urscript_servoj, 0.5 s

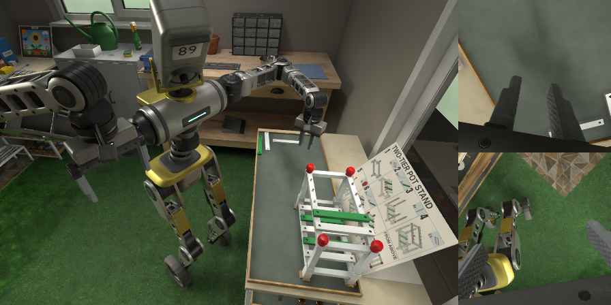R joints 20 128 16 117 -39 103 -148, 247 -318 474, 0 0 -100, 0 -100 0, 110. L joints 84 87 -86 120 89 -89 126, 337 379 208, 1 0 -100, -100 -6 -1, 30. Torso joints 439. Base. Camera 651 -405 844, -53 54 -66, 72 69 -1
servoj([0.3499, 2.2291, 0.2850, 2.0432, -0.6827, 1.7894, -2.5880]) # right
rq_move(0) # right
servoj([1.4730, 1.5261, -1.4936, 2.0993, 1.5544, -1.5486, 2.2042]) # left
rq_move(186) # left
set_torso([0.439])
set_base([0.000, 0.000, 0.0000])

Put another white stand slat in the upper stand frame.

servoj([0.3522, 2.2250, 0.2810, 2.0510, -0.6872, 1.7850, -2.5850]) # right
servoj([1.3802, 2.0024, -1.7230, 2.2776, 1.4152, -1.2695, 2.3235]) # left
set_torso([0.442])
set_base([0.000, 0.000, -0.0005])
